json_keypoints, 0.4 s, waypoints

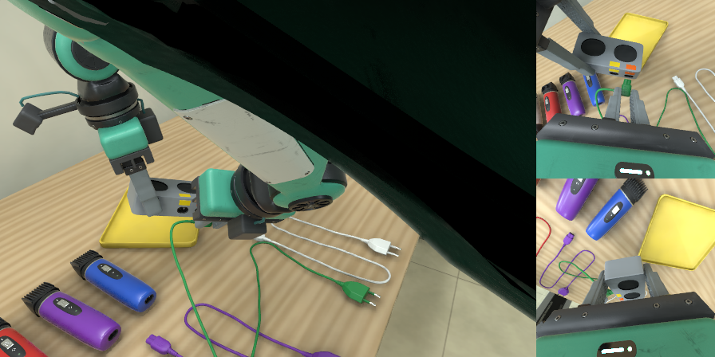R 666 -57 145, -12 -13 -98, 73 -68 0, 56. L 570 -61 127, 67 -26 -70, -63 -70 -34, 15. Camera 347 295 439, 31 -80 -51, -93 -37 1
{"right": {"points": [680.4, -41.3, 263.4, 638.5, -31.5, 145.2, 694.1, -82.7, 145.5]}, "left": {"points": [489.9, -28.9, 210.1, 559.1, -72.7, 120.6, 581.1, -48.4, 132.6]}}

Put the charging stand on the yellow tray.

{"right": {"points": [680.6, -42.2, 264.3, 642.2, -35.9, 146.1, 690.5, -80.4, 146.3]}, "left": {"points": [492.8, -35.0, 207.3, 567.6, -73.3, 121.1, 580.0, -59.3, 128.0]}}
